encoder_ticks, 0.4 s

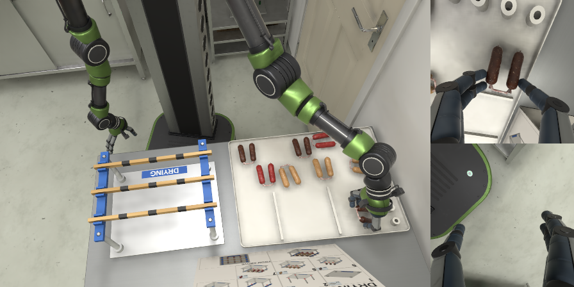R joints 38 -4 28 -2 -54 -2, 146 -272 483, 14 -10 -99, 81 -57 17, 126, tips 0 -75 146, 12 74 147, -12 74 147. L joints 54 32 54 25 -53 139, 477 712 831, 0 0 -100, 92 39 0, 53, tips 0 36 146, 12 -34 147, -12 -34 147. Torso joints 677. Base. Camera 845 383 1820, -48 -13 -87, -16 98 -6
2478,1999,2372,2031,1430,2030,126,0,-75,146,12,74,147,-12,74,147,2667,2409,2660,2333,1449,3632,53,0,36,146,12,-34,147,-12,-34,147,677,0,0,2048

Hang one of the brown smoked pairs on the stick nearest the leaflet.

2477,1999,2371,2031,1430,2031,126,0,-75,146,12,74,147,-12,74,147,2658,2392,2887,2401,1149,3518,50,0,34,145,12,-33,147,-12,-33,147,677,0,0,2048
